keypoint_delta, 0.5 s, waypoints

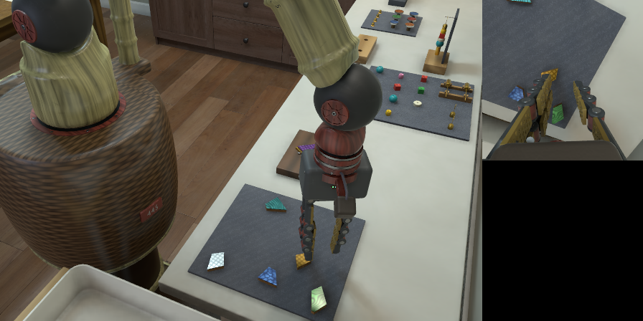R 130 575 480, 0 100 1, 100 0 3, 33. Camera 640, 0 64 77, 100 0 0

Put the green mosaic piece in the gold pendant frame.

R491515427499500506499500490
